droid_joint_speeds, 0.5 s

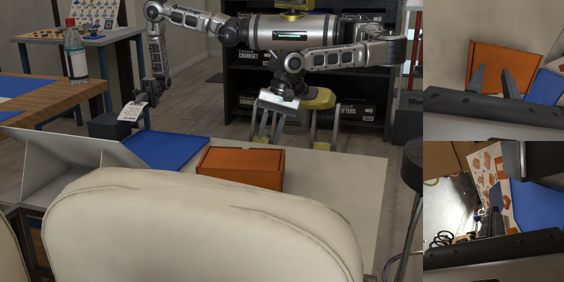R joints -7 109 -88 110 91 89 90, 243 -529 128, 99 -1 -10, -10 0 -99, 0. L joints 91 22 -92 83 -93 71 -110, 533 25 161, 21 -23 -95, 11 -96 26, 32. Torso joints 325. Base. Camera 1684 283 640, -87 -32 -38, -33 94 -4

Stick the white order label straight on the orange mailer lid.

[0.22, -0.21, 0.45, 0.70, 0.36, -0.55, -0.96, 1.00, 0.00, 0.00, 0.00, 0.00, 0.00, 0.00, 0.00, 0.71, 0.000, 0.000, 0.000, 0.000]
